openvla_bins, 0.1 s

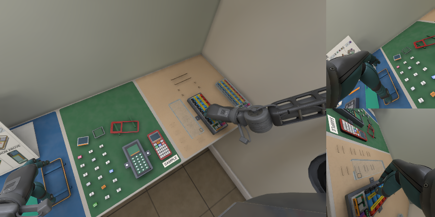R 224 41 690, 3 16 99, -92 -39 9, 9, tips 15 30 124, 16 64 125, 6 44 74, -10 40 66. L -353 222 445, -7 49 87, 51 77 -39, 96, tips 15 12 123, 21 -106 124, 4 -106 125, -13 -107 122. Base. Camera 1499, 7 -49 -87

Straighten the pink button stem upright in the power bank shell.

135 129 128 132 137 141 26 128 128 128 128 128 128 128 128 128 128 128 128 128 128 128 128 128 128 255 128 128 128 128 128 128 128 128 128 128 128 128 128 128 128
